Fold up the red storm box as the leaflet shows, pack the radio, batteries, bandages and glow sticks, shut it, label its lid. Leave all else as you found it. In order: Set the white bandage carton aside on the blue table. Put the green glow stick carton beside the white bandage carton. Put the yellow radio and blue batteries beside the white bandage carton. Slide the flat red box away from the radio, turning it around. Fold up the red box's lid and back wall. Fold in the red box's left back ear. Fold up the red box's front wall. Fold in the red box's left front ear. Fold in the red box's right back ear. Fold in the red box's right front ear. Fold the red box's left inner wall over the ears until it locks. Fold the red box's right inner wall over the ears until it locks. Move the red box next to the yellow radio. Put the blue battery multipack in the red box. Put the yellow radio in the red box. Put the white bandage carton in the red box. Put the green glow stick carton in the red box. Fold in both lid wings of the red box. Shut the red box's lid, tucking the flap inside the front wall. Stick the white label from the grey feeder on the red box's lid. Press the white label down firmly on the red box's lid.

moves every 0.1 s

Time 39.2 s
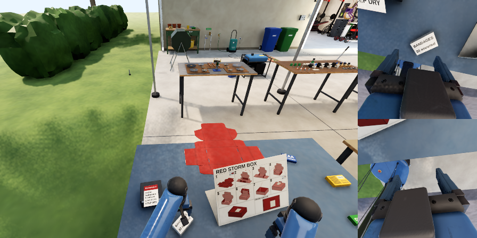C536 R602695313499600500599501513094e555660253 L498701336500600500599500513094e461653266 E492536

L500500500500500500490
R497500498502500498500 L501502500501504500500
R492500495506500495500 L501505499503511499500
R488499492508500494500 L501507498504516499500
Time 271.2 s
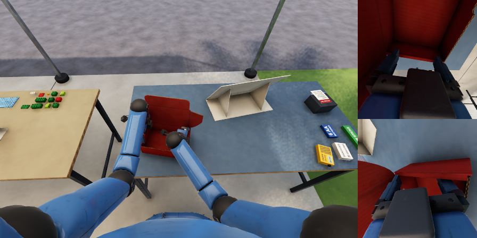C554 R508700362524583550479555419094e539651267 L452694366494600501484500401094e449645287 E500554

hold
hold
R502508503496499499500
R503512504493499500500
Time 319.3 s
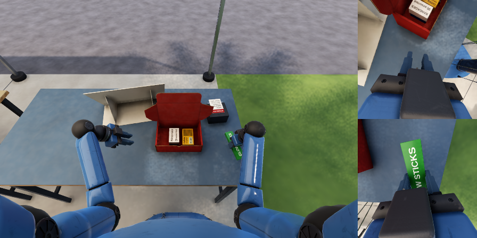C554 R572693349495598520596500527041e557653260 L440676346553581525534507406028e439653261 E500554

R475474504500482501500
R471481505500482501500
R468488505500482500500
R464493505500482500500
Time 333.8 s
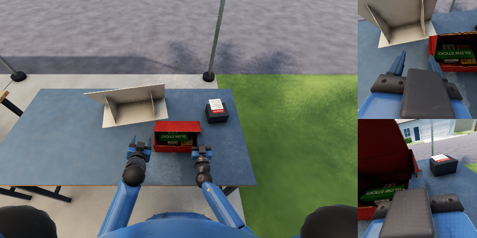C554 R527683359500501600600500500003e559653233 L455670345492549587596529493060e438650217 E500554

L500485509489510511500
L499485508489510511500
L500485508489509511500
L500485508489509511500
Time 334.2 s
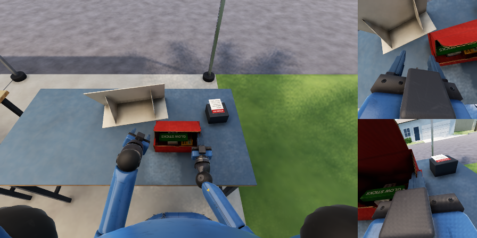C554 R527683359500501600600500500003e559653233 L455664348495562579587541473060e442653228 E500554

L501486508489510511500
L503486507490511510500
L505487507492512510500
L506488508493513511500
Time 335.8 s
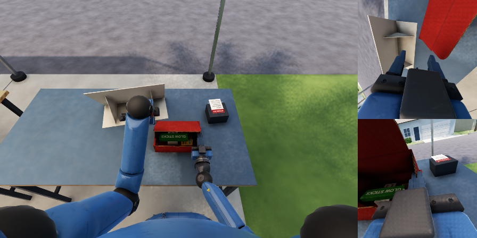C554 R527683359500501600600500500003e559653232 L470646361500586551505551414060e454649274 E500554

L547500499499505503500
L550504496499502501500
L550509492499500500500
L546513488
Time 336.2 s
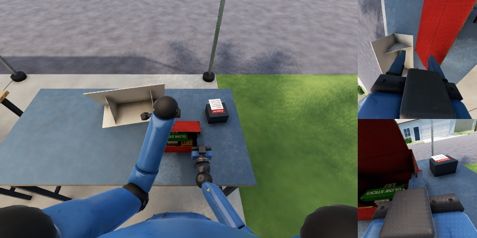C554 R527683359500501600600500500003e559653232 L492648360499587549500549413060e462647276 E500554

L530518485
L511522485
L501525489
L499528495
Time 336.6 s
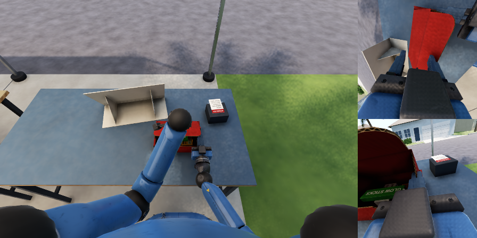C554 R527683359500501600600500500003e559653233 L500656354499587550500550413060e462649269 E500554

L499530501
L499528505
L499519505
L499508503
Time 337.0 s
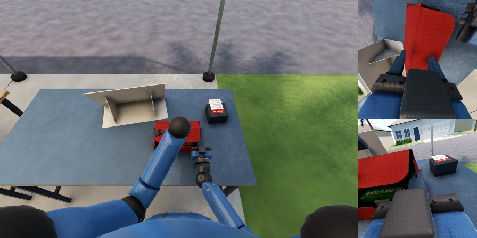C554 R527683359500501600600500500003e559653233 L500667354500587549500549413060e460651266 E500554

hold
hold
R500500501499500500540 L498498501
R500500497 L498496501501501500500
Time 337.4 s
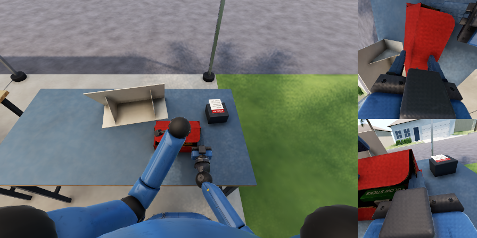C554 R527683359500501600600500500003e559653233 L500667354500587549500549413060e460651266 E500554

R501500481498500499500 L498497501
R504500465497500497500
R511501471492502495500
R518502485486506495500
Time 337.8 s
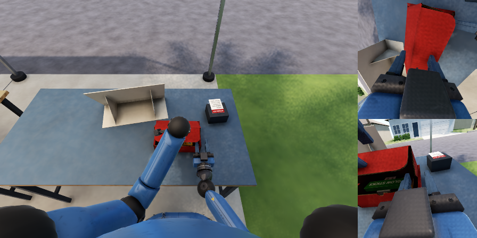C554 R529683349501508600600495499042e565651224 L499666354500587550500550413060e460651266 E500554

R519503494483506495500
R517504496483504494500
R512504499483500493500
R508504501483496493500
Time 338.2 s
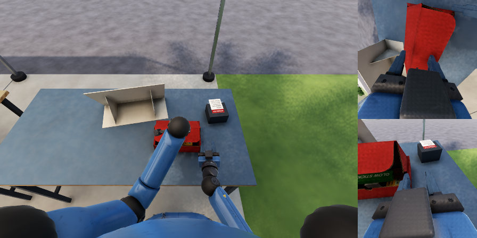C554 R536685346508533594599486496043e565650220 L499666354500587550500550413061e460651265 E500554

R505503503484492493500
R503503505484490494500
R501503506484490494500
R500503505485489494500
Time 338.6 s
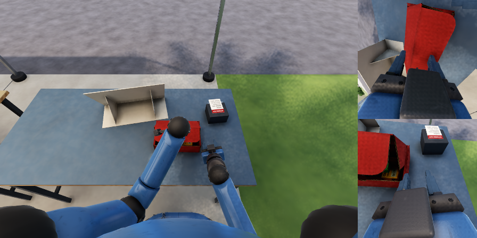C554 R538686348501554584597478514043e560651222 L499666354500587550500550413061e459651266 E500554

R500503505486487495500
R499502505487486495500
R498502505489485495500
R498503505490484496500
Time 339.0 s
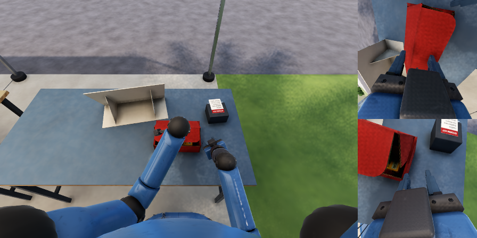C554 R538686350489569571589475538043e555653229 L499666354500587550500550413061e459651266 E500554

R498504505490484497500
R497503505491484497500
R496503505492483498500
R496503505493482498500
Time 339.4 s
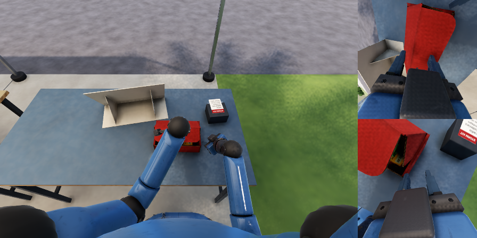C554 R536688352475578557575479562043e553654240 L499666354500587550500550413061e459651266 E500554

R496503504494482498500
R496503504494482499500
R496503504494482499500
R497503504494482499500
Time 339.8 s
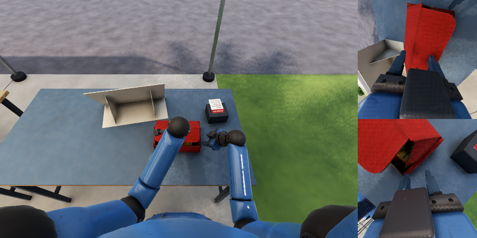C554 R535689354463583541555484582043e553654251 L499666354500587550500550413061e459651266 E500554

R497503504494482499500
R497503504494482499500
R497503504494482499500
R497503503494483499500
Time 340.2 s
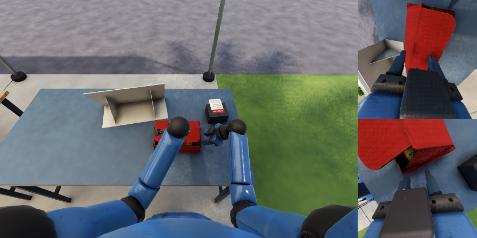C554 R533690355455587522529491595043e554652264 L499666354500587550500550413061e459651266 E500554

R497503503494483499500
R498502503494483499500
R498502503496486500500
R498502502497490500500
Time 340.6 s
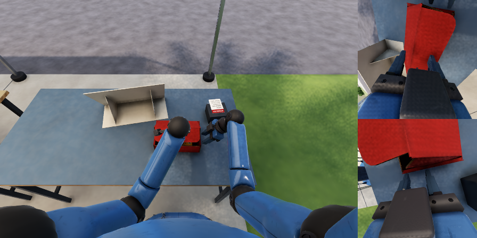C554 R532692356453588504505499600043e555649275 L499666354500587550500550413061e459651266 E500554

R497506501498494499500
R496510500
R496512500
R496511500
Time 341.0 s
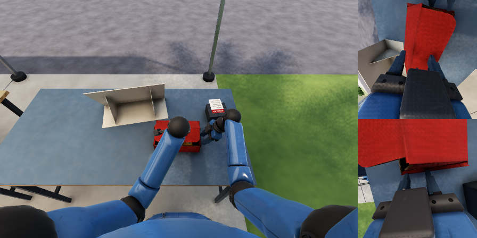C554 R531694357453588500500500600041e555648277 L499666354500587550500550413060e459651266 E500554

R497511500
hold
hold
L499500503501501500500
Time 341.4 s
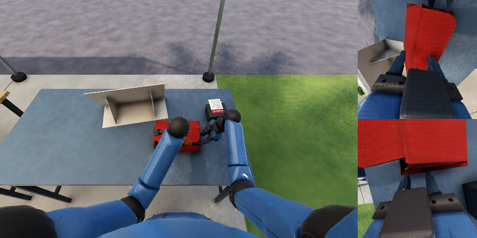C554 R531695358452588501500499600041e554649278 L499666355500587550500550413060e459651266 E500554

L499499503502501500500
L499506502503501500500
L499515501504500500500
L498520501
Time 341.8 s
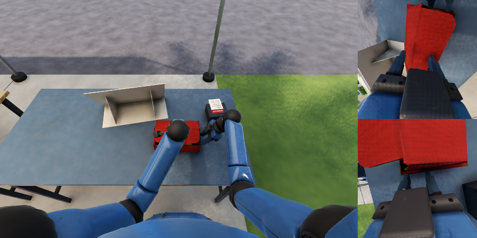C554 R530695358452588501500499600041e554649278 L499668354501585553499553415060e457652263 E500554

L498521503501500500500
L498521507498500500500
L499519512494500501500
L499517515490500501500
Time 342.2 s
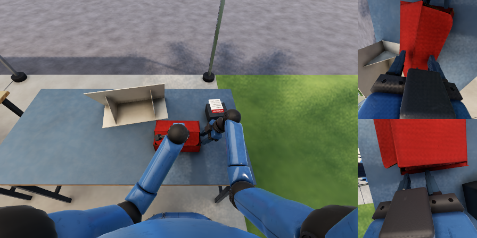C554 R530695358452588501500499600041e554649279 L499676355501587550499550413061e457652264 E500554

L499516514487500500500
L499514513485500500500
L499511512485500501500
L498507509491500501500
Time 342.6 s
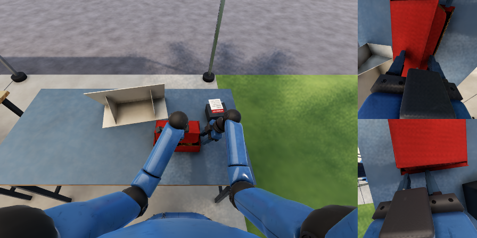C554 R531695358452588501500499600041e554649278 L499681359500595530499530405061e462648275 E500554

hold
L499502504500500500500
L499501504
L499502503501500500500
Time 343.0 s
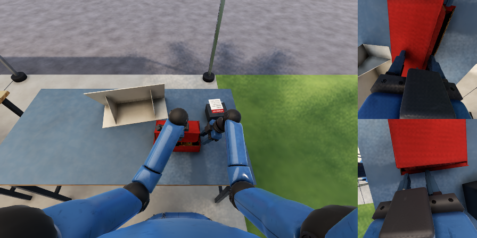C554 R531695358452588501500499600041e554649278 L499681360500596528498528404061e462647277 E500554

L499504502506500500500
L499508500510500500500
L499511500511500500500
L499512500511500500500
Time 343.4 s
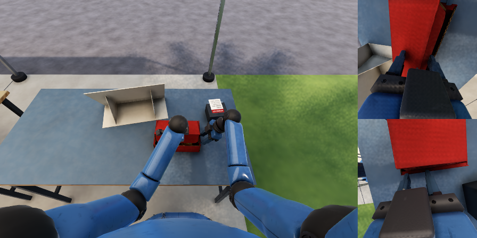C554 R531695358452588501500499600041e554649278 L499684359500592538498538408061e460650270 E500554

L499512500510500499500
L499511499509500499497
L499506491504500500508
L499502483499500501500
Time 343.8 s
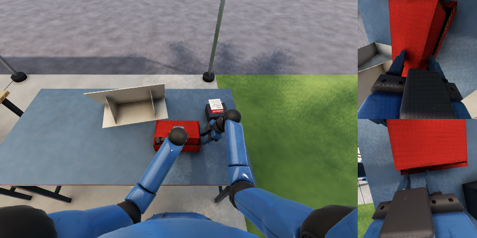C554 R531695358452588501500499600041e554649278 L499687356501587549498549413060e456652262 E500554

L499507483498500500490
L499516486
L499523491
L499526496
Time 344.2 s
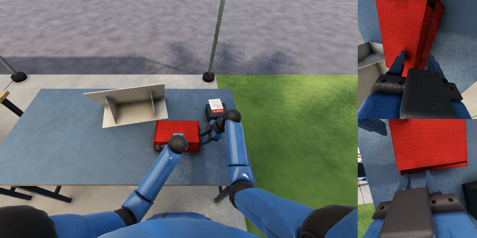C554 R531695358452588501500499600041e554649278 L499692350501588548498548412058e453653257 E500554

L499522499
L499515501499500500509
L500508501
hold
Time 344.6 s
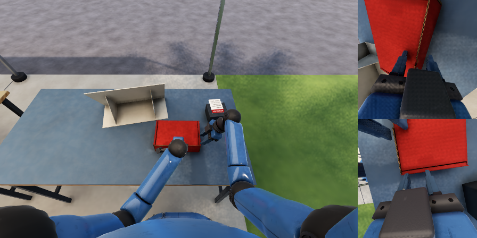C554 R531695358452588501500499600041e555649278 L499698349501587549498549413055e453654256 E500554

hold
hold
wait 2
R497509499 L499502504
R497503499e499493498 L499497504e501492502
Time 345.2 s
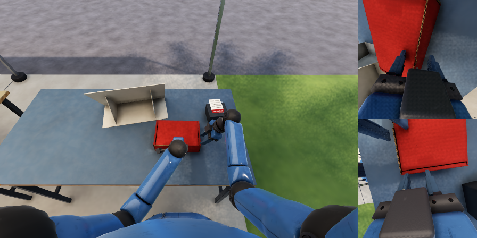C554 R530695358453588501500499600041e554649278 L498698349501588548498548412059e452654255 E500554

R497494500e499484498 L500488503e501483502
R498483500e499479499 L500478502e501478501
R500473499e500479500 L500473499e500478501
R500474498e500479500 L500474498e500479500
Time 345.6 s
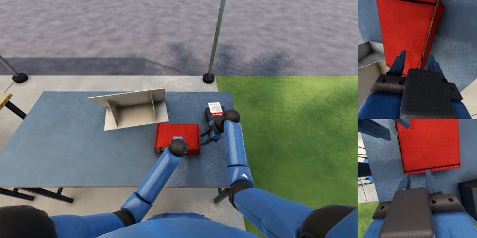C554 R530695356453588500500500600043e554650276 L499697348501588547498547412059e453655255 E500554

R500479499e500479500 L500478499e500479500
R500481500e500479499 L500481500e500479500
R500480501e500479499 L500481501e500479500
R500480501e500479499 L500480501e500479500
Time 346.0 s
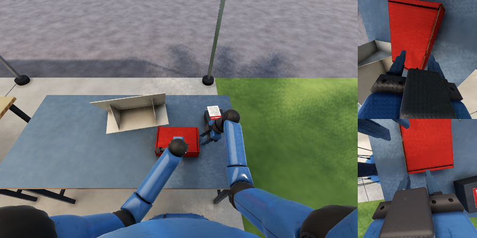C554 R530695356453588500500500600043e554650277 L499697348501588547498547412059e453655255 E500554

R500483500e500480499 L500482500e500479500
R500488499e500482499 L500487499e500481499
hold
R500499500
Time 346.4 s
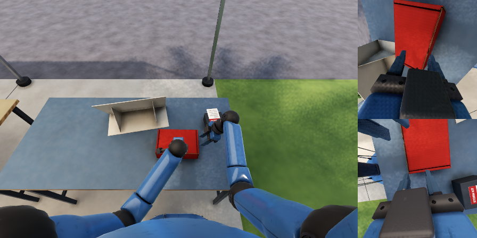C554 R530697357453588500500500600043e554649277 L499699348501588547498547412059e453653255 E500554

hold
hold
hold
hold
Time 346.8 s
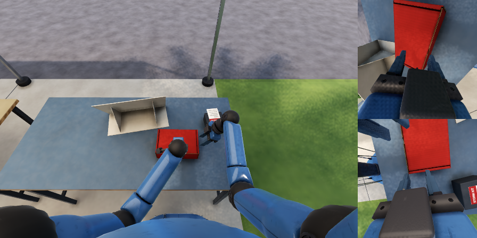C554 R530697356453588500500500600043e554649276 L499699348501588547498547412059e453653255 E500554

B500496500
B499489501
B498482501
B497475501
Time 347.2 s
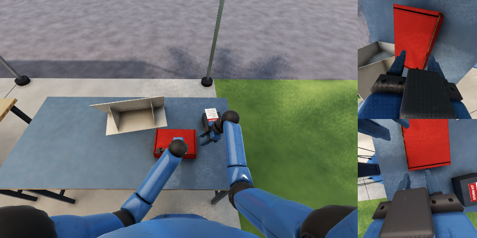C554 R531697356454589500500500600043e554649277 L499699348501588547499547412059e453653255 E500554

B496468501
B496462502
B496458503
B495454503
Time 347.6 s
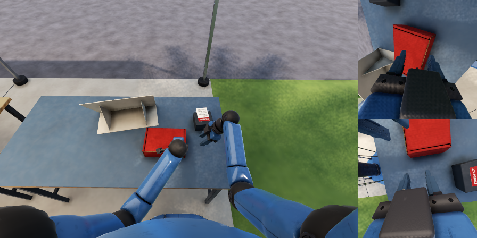C554 R530697357453589500500500600043e552649277 L499699348501588547498547412059e450653255 E500554

B495451503
B495448503
B494447503
L501500500 B494447503
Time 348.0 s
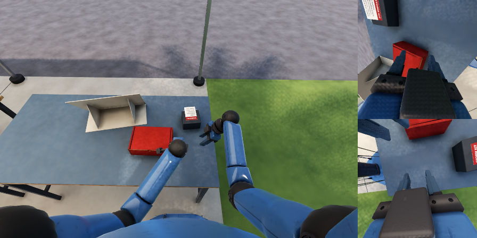C554 R530697356453588500500500600043e551649277 L499699348501588547498547412059e450653255 E500554

B494447502
B495448502
B495451503
B495455503
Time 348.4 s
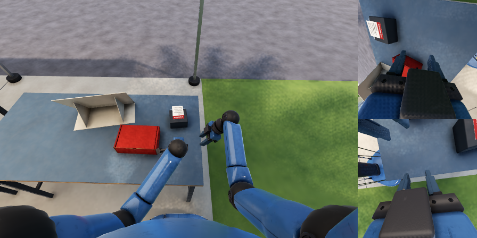C554 R530697357453588500500500600043e551649277 L498699348501588547498547412059e450653255 E500554

B496459502
B497464502
B497470502
B497476501
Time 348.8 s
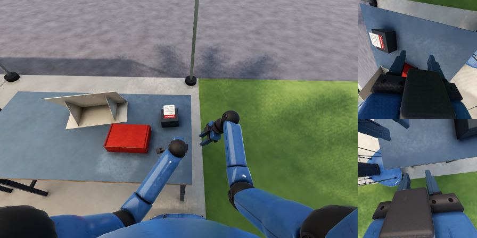C554 R530697356453588500500500600043e552649277 L498699348501588547498547412059e451653255 E500554

B498483501
B499490501
B500495500
B502490501
